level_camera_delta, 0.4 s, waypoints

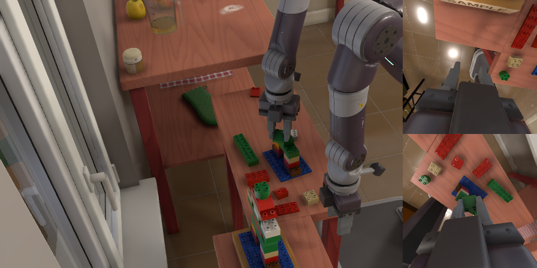R 107 853 952, 0 100 0, -92 0 39, 30. L 213 917 701, 0 100 0, -18 0 98, 45. Base. Camera 1759, -8 65 75, 99 12 0

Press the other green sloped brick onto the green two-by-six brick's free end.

R520502497500465500471 L500500500 B500500500
